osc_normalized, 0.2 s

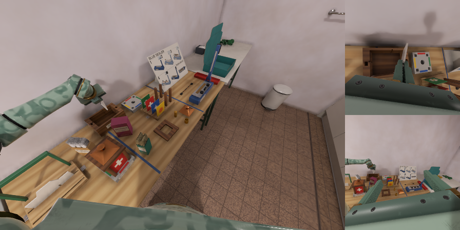R 238 -317 599, 79 61 -7, 58 -70 41, 110. L 575 466 201, 53 28 -80, 68 -71 20, 3. Base. Head 6 49. Camera 124 8 630, 66 6 -75, 10 -100 0

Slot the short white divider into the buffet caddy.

[0.000, 0.000, 0.000, 0.000, 0.000, 0.000, -1.00, 0.020, 0.064, -0.156, -0.009, -0.011, 0.224, 0.99, 0.000, 0.000, 0.000, 0.000, 0.000]
